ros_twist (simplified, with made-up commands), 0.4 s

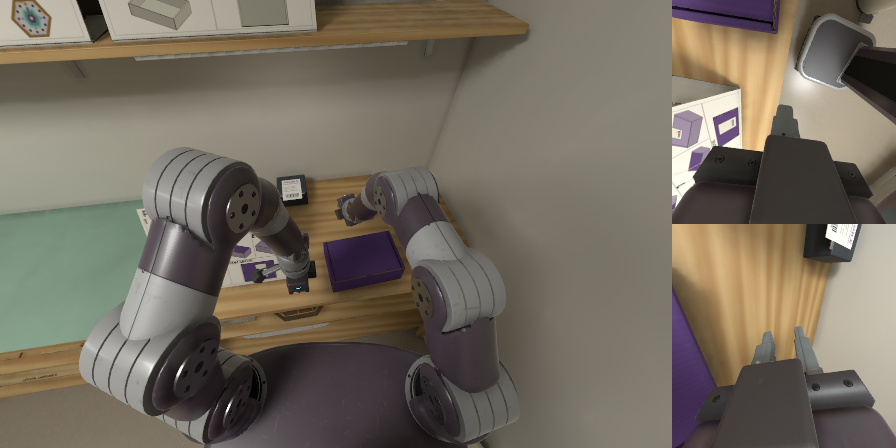R 622 -27 126, 64 18 -75, 67 36 65, 30. L 318 96 154, 2 1 -100, -99 -16 -2, 0. Base. Head 0 52. Camera 18 0 823, 61 0 -79, 0 -100 0

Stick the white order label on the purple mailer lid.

right_twist: {linear: {x: 0.010, y: 0.074, z: 0.006}, angular: {x: 0.16, y: -0.42, z: 0.40}}
right_gripper: {position: 0.030}
left_twist: {linear: {x: -0.001, y: 0.000, z: 0.001}, angular: {x: -0.01, y: 0.00, z: 0.00}}
left_gripper: {position: 0.000}
cmd_vel: {linear: {x: 0.000, y: 0.000}, angular: {z: 0.000}}
head: {pan: 0.00, tilt: 0.00}
